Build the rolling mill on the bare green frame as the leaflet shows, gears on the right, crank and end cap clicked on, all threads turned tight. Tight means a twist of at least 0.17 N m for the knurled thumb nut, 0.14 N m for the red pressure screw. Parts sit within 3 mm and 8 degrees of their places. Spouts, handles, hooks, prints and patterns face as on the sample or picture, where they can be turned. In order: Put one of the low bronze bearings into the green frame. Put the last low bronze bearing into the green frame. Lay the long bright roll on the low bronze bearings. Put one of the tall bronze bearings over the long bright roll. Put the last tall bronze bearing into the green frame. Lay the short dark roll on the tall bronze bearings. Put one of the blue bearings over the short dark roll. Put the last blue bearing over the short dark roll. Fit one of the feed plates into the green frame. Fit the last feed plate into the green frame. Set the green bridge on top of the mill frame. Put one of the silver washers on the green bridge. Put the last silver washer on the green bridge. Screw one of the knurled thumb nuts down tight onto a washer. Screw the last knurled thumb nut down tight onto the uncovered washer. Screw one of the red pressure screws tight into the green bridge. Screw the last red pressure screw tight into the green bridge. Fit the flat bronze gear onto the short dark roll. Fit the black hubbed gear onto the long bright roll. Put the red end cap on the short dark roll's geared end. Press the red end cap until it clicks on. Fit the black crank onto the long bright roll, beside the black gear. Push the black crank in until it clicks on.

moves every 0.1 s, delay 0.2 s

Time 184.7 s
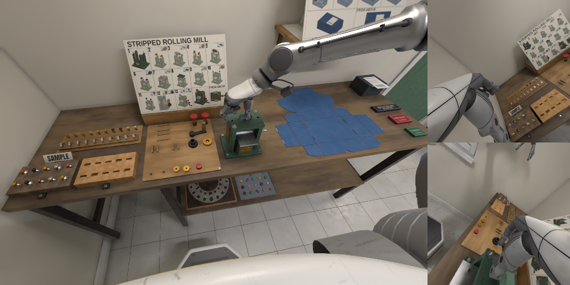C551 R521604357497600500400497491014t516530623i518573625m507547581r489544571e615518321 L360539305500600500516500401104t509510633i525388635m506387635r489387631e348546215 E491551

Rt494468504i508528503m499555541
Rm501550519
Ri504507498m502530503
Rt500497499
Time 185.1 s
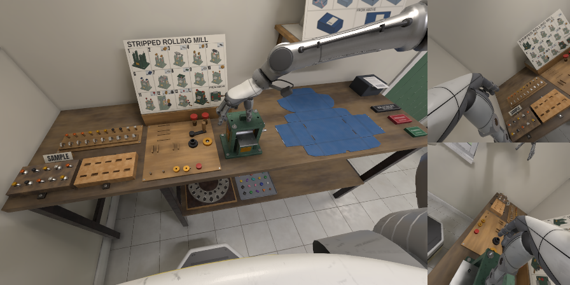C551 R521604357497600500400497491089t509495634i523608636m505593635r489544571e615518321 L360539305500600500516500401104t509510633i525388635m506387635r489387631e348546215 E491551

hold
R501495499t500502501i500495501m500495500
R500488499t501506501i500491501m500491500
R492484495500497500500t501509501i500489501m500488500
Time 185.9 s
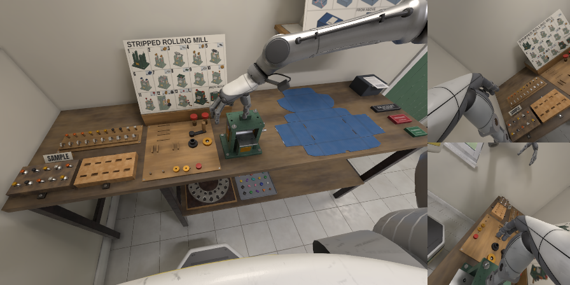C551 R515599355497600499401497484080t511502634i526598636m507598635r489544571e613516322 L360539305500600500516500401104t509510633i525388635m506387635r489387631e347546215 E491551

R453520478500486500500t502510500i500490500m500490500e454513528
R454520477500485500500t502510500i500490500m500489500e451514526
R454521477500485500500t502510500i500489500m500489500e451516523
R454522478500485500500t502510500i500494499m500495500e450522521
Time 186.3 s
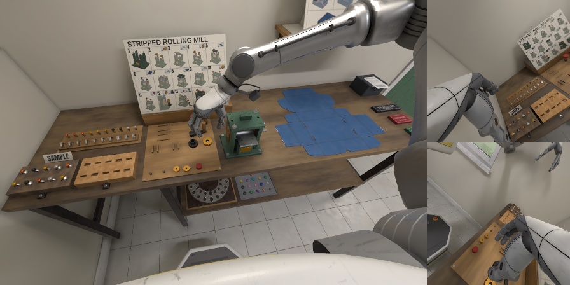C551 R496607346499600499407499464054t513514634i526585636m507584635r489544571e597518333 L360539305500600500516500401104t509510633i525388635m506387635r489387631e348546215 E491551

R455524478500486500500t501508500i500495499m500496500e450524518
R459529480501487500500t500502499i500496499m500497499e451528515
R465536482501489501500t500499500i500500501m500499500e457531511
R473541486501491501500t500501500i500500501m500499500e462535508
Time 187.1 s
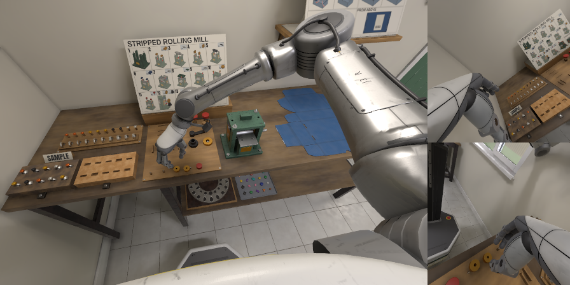C551 R466634333500600499423500436032t515526634i525574635m507574635r489544571e561539345 L360539305500600500516500401104t509510633i525388635m506387635r489387631e348546215 E491551

R501506499t500502500i500500501m500500501r500500501
Ri500501500m500501500r500500501
Rm500501500
hold
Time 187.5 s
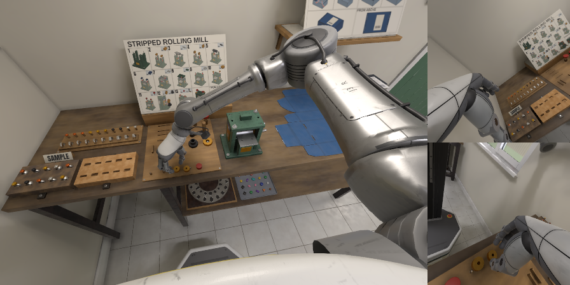C551 R466640332501600500424500435030t515528634i526573636m507574636r489544571e557545345 L360539305500600500516500401104t509510633i525388635m506387635r489387631e348546215 E491551

hold
R501504500
R501509500
R501511499
R501510499
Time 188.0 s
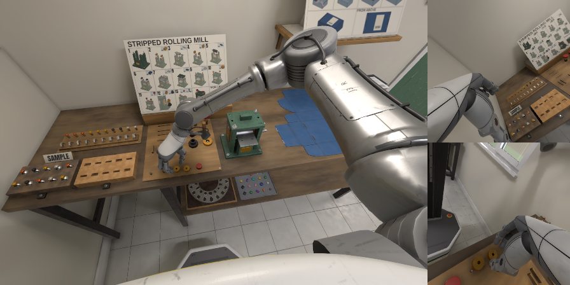C551 R466641333501600500424500435031t515527634i526574635m507574635r489544572e558545346 L360539305500600500516500401104t509510633i525388635m506387635r489387631e348546215 E491551

R501509499
R501507499
hold
R501501499
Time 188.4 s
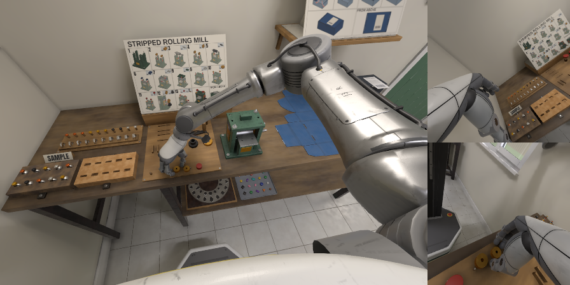C551 R466646332501600500424500435031t515527634i526574635m507574635r489544572e557549345 L360539305500600500516500401104t509510633i525388635m506387635r489387631e348546215 E491551

Rt500502500i500498500m500498500e498500500
Rt501506500i500495500m500495500
Ri500495500m500495500
Rt501505500i500495500m500495500
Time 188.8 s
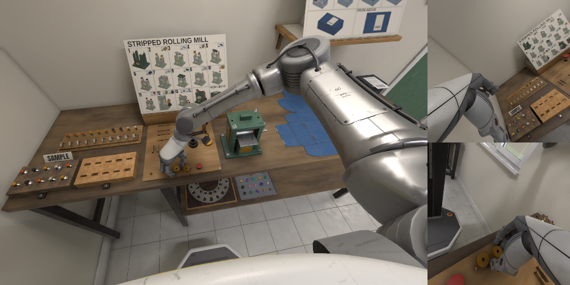C551 R466647333501600500424500435029t515528634i526573635m507573635r489544572e557550345 L360539305500600500516500401104t509510633i525388635m506387635r489387631e348546215 E491551

Rt501504500i500495500m500495500
Rt500499500i500495500m500499500
Rt500504499i500498499m500498499
R501499499t501510497i499497499m500496498r500500498
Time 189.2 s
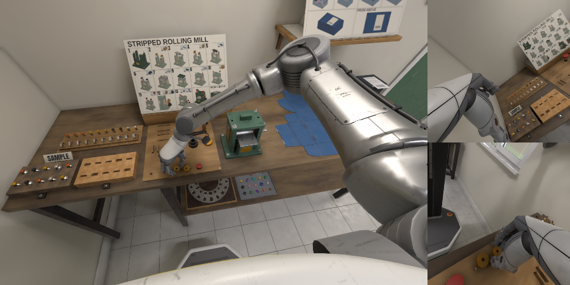C551 R466646332501600500424500435019t515532635i526567636m507568636r489544572e556549345 L360539305500600500516500401104t509510633i525388635m506387635r489387631e348546215 E491551

Rt502515496i499496498m500494497r500500497
Rt501511497m500495498r500500497
Rt501511497r500500497
Rt501511497m500494498r500500497
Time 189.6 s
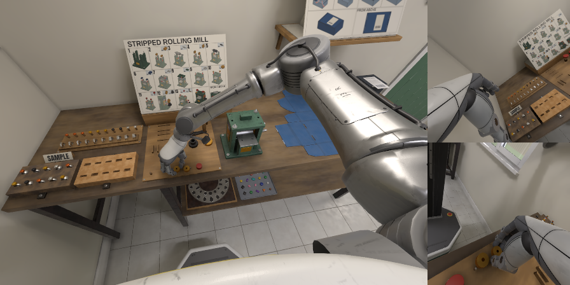C551 R466646332501600500424500435018t516534634i526567635m507568635r489544569e556549345 L360539305500600500516500401104t509510633i525388635m506387635r489387631e348546215 E491551

Rt501511497i499495499r500500497
Rt501511497i499494499r500500497
Rt501512497m499494498r500501497
R501498499t501512497i499494498r500501497
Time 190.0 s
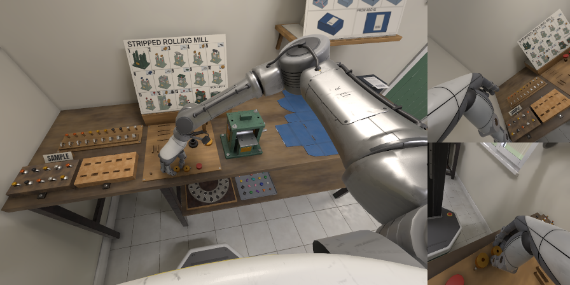C551 R466646332501600500424500435018t516534634i526567635m507568635r489544566e556549345 L360539305500600500516500401104t509510633i525388635m506387635r489387631e348546215 E491551

R501491499t501512497r500501497
R501481499t501513497r500501498
R501466499t501513496e504479500
R503455500t501513496r500502499e508471499
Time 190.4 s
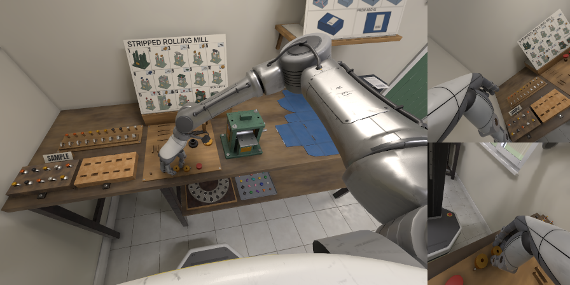C551 R465644332501600500424500435018t516534634i526567635m506568635r489545562e557549345 L360539305500600500516500401104t509510633i525388635m506387635r489387631e348546215 E491551

R508448503500499501500t501513496i499493498m500493497e515470498
R515448507500498500500t501514496m500492497e522475497
R527454514500495500500t501514496e530483496
R537463520499493500500t501514496e533493496
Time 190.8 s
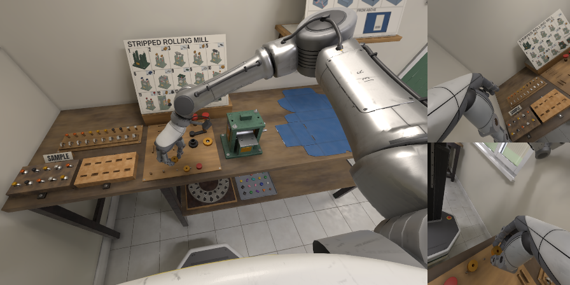C551 R467626333500600500424500435017t516534634i526567635m507568635r489547560e561537345 L360539305500600500516500401104t509510633i525388635m506387635r489387631e348546215 E491551

R544472524499491500500t501514496e535498495
R547478526499491500500t501514496e534500494
R549482527500490499500t501514496e530502494
R550484527500490499500t501514496e528501493
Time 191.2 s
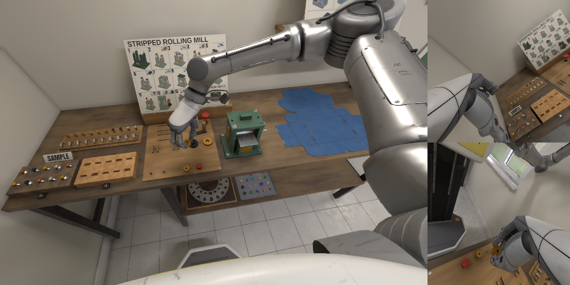C551 R482612342499600500431500428017t516534634i526567635m507568635r489547560e575532343 L360539305500600500516500401104t509510633i525388635m506387635r489387631e348546215 E491551

R551486527500490499500t501514496e525501493
R551486528499490499500t501514496e520501494
R550486528499490499500t501514496e517500494
R550486527500490499500t501514496e516500494
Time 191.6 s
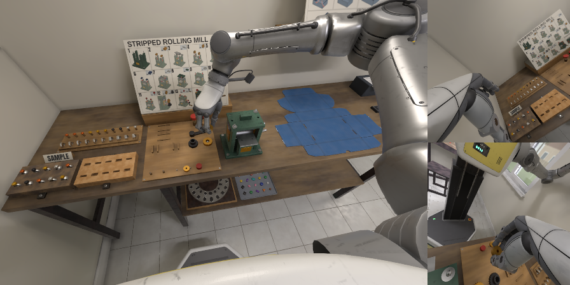C551 R501606353499600500442500419017t516534634i526567635m507568635r489547560e588531340 L360539305500600500516500401104t509510633i525388635m506387635r489387631e348546215 E491551

R551486527500490499500t501514496e513500495
R551485527500490499500t501514496e511499495
R551486528500490499500t501514496e508499496
R550488527500490499500t501514496e505501498
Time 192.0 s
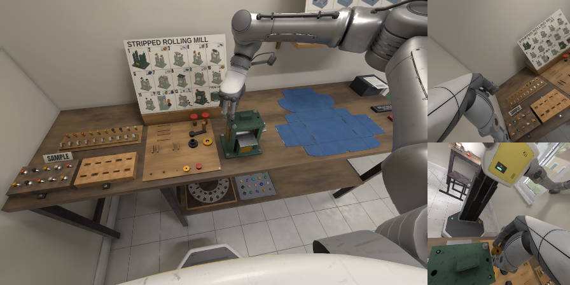C551 R521600364499600500454499411017t516534634i526567635m507568635r489547560e595531337 L360539305500600500516500401104t509510633i525388635m506387635r489387631e348546215 E491551

R546497525500491499500t501514496e502505500
R539507521500493499500t501514496e499508502
R525515513500495499500t500514496
R512517505t500514496
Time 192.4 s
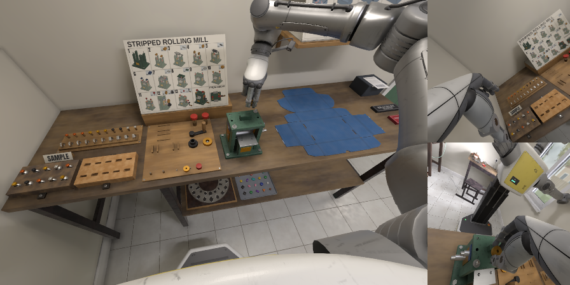C551 R538596374499600500464500407017t516534634i526567635m507568635r489547560e599531335 L360539305500600500516500401104t509510633i525388635m506387635r489387631e348547215 E491551

R504512500t500514496
Rt500514496i498492498
Rt500514496
Rt500514496
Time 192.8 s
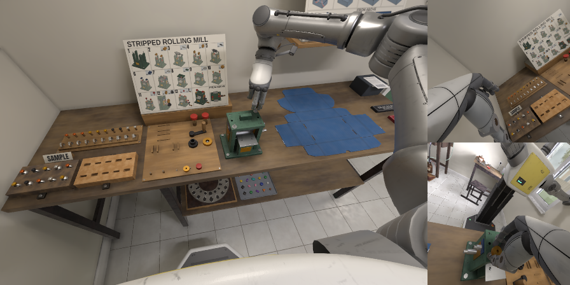C551 R544602377500600500468500405017t516534634i526567635m507568635r489547560e599534335 L360539304500600500516500401104t509510633i525388635m506387635r489387631e348546214 E491551

Rt500514496
R502503500t500514496m500493497
R502506500t500514496
R501507499t500514496
R501507499t500514495
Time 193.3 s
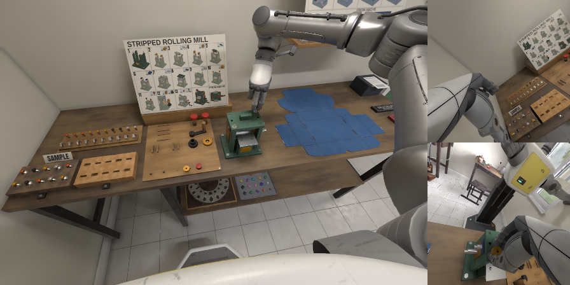C551 R544602377500600500468500405017t516534634i525567636m507568635r489547560e599535336 L360539305500600500516500401104t509510633i525388635m506387635r489387631e348546214 E491551

R501507499t500514495
R501506499t500514496
Rt500514496
R502501499t500514496
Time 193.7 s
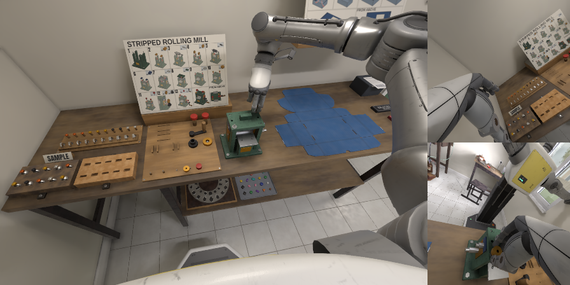C551 R544605378500600500468500405017t516534634i525567636m507568635r489547560e599537336 L360539304500600500516500401104t509510633i525388635m506387635r489387631e348546215 E491551

Rt500514496
Rt500514496
R501500499500501500500t500517495i499491497m500491497
R501500499500507500500t501521493i499489496m499489496
R501499499500516500500t501522493
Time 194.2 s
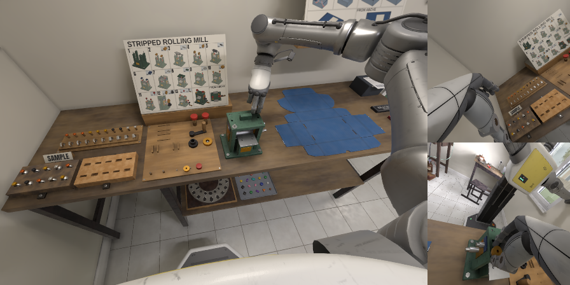C551 R544606377500600500468500405017t516534634i525567636m507568635r489547560e599537336 L360539305500600500516500401104t509510633i525388635m506387635r489387631e348546215 E491551

R501500499501532500500t501522492m499489495e521493488
R501500499501547500500t501522492
R502499498501555500500t501522492e540486473
R502499499500558501500t501522493m500490496
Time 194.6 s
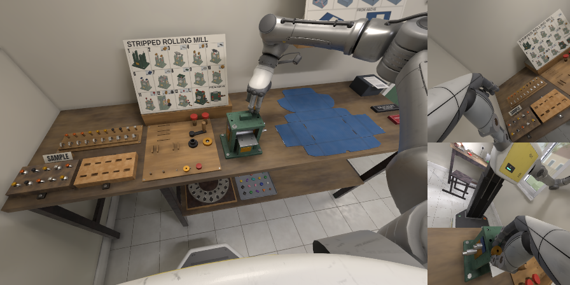C551 R544606377501600500440500420016t516534634i526567635m506567635r489547560e603536334 L360539305500600500516500401104t509510633i525388635m506387635r489387631e348546214 E491551

R502499499501558501500t501522493e536480468
R502499499501556501500t501522492i497489496
R501499499501548501500t501522493e518474476
R501500499501540501500t500521493
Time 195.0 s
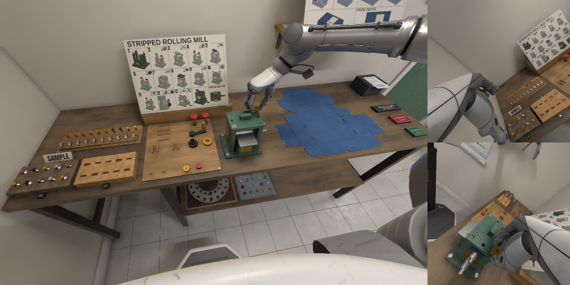C551 R544606377501600500401501487016t516535634i526567635m507567635r489547560e619529322 L360539305500600500516500401104t509510633i525388635m506387635r489387631e347546215 E491551

R501500500501535501500t500521493i498488496
R501499499501533501500t500521492
R501499499501531500500t500522492e507499492
R500500498501529500500t500522492e515521493
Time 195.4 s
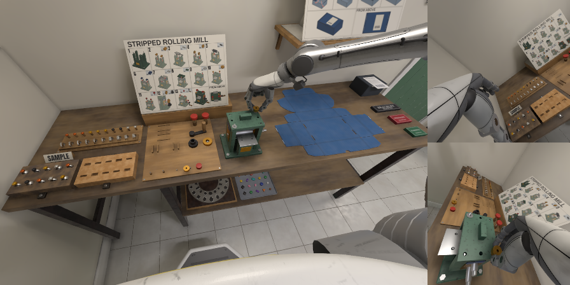C551 R544607378501600499409501542016t516535634i526567635m507567635r489547560e624519314 L360539305500600500516500401104t509510633i525388635m506387635r489387631e348546215 E491551

R501500498501530501500t500522492e515533496
R501500499501539501500t500522492e510534501
R501499499501549500500t500522492
R500499499501556500500t500521492
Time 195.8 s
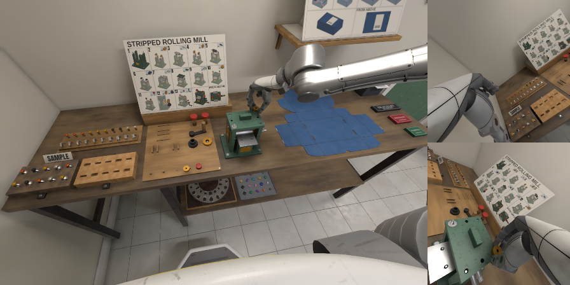C551 R544607377500600499435501576016t516535634i526567635m507567635r489547560e628524311 L360539305500600500516500401104t509510633i525388635m506387635r489387631e347546215 E491551

R500499500501558500500t500521492
R500499500501558500500t500522492e465508535
R501499500500556499500t500522492
R501499499500539498500t500522493
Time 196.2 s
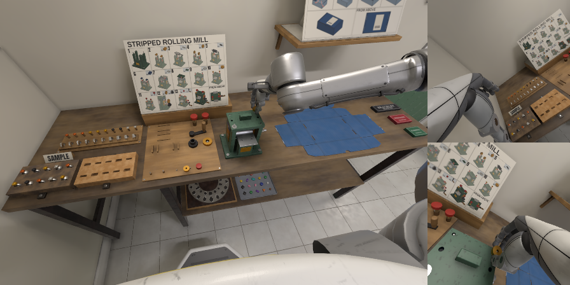C551 R544607377499600500507500600016t516534634i526567635m507567635r489547560e625533317 L360539305500600500516500401104t509510633i525388635m506387635r489387631e347546215 E491551

R501499499500518498500t500522493
Rt500522493
Rt500523492
R502499499500498500500t500519494i498491497m500492497
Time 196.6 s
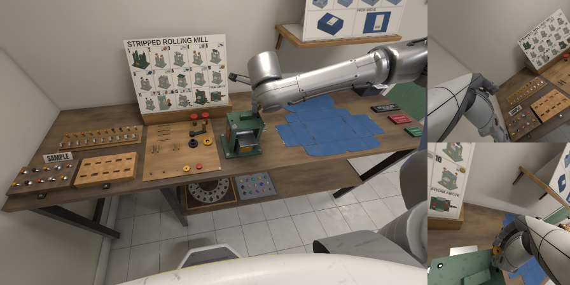C551 R544607377500600501550500586016t516534634i526566635m507567635r489547560e614534327 L360540305500600500516500401104t509510633i525388635m506387635r489387631e348546215 E491551

R501499499499482500500t500508498i499496499m500496499e513496490
R501499499499461500500t500499500i500501500m500501500
R502499499500447500500
R503499499500442501500i500501500e533494467
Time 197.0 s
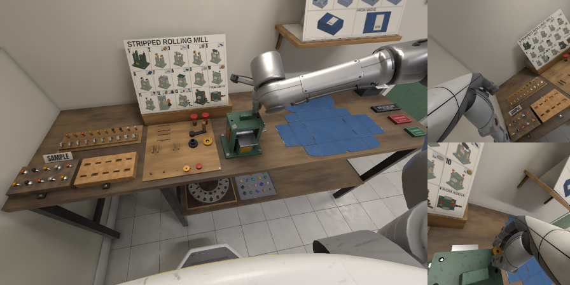C551 R544606377500600500536500593018t516533634i526567635m507567636r489547560e616534325 L360539305500600500516500401104t509510633i525388635m506387635r489387631e348546214 E491551

R502500499500442501500t500499500m500501500
R501499499500444501500t500498500i500502500m500502500
R501499499500451501500t499497500i500503500m500504500e504479489
R501498499500460502500
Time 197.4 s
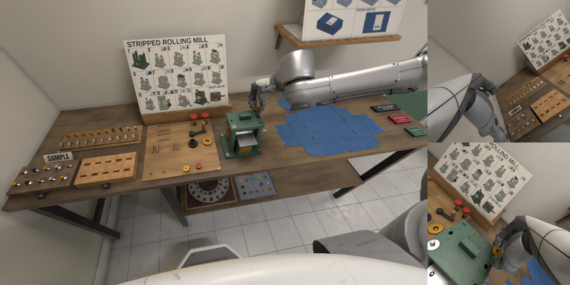C551 R544607377502600499458501591021t515532634i526569636m507569636r489547560e628531314 L360539305500600500516500401104t509510633i525388635m506387635r489387631e347546215 E491551

R501498500500465502500i500501500
R501499500500467501500r500498505
R501499501500466500500e492505511
R500499499500465500500r500499506e497527513
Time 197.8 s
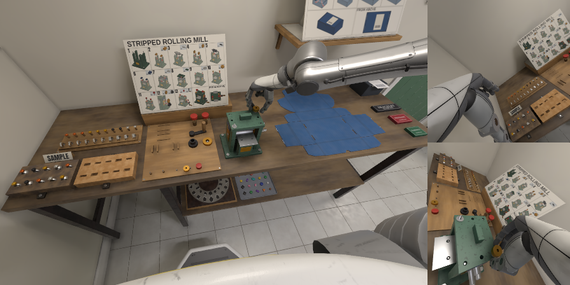C551 R544606377500600500416500554027t515529634i526572636m507572636r489547561e628523311 L360539305500600500516500401104t509510633i525388635m506387635r489387631e347546215 E491551

R500500498499463500500r500499506
R501499498499455500500
R500499499499447500500r500499503
R500499499499443500500t500501500
